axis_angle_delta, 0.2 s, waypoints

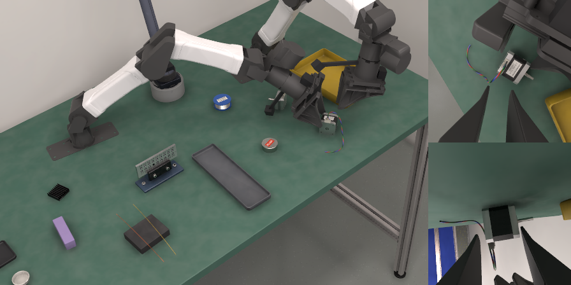R 393 271 41, 59 59 -55, -71 70 -1, 52. L 434 304 107, -2 -20 -98, -87 48 -8, 26. Camera 1471 -548 1190, -67 31 -67, 48 87 -8

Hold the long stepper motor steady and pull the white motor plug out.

right position: 0.3 0.5 0.0; rotation: 0.56 -0.14 -0.82 1.0; gripper: 3.8
left position: 0.0 -0.1 0.0; rotation: -0.60 0.33 0.73 0.4
